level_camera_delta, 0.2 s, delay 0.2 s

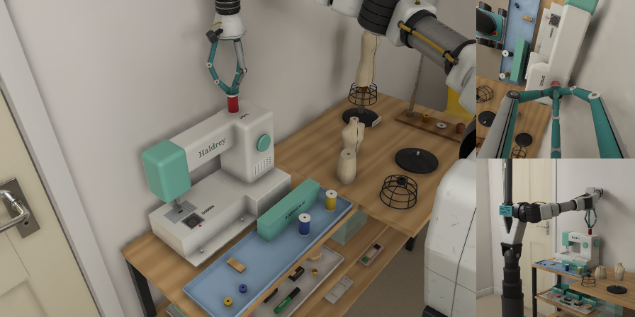R -47 510 1007, -2 100 2, -53 -3 84, 10, tips 0 -11 199, 10 6 199, -10 7 199. Base. Camera 1592, -4 59 80, 100 6 0

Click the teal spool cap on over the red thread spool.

R500512500500500500490t500511496i481490492m518491493 B500500500
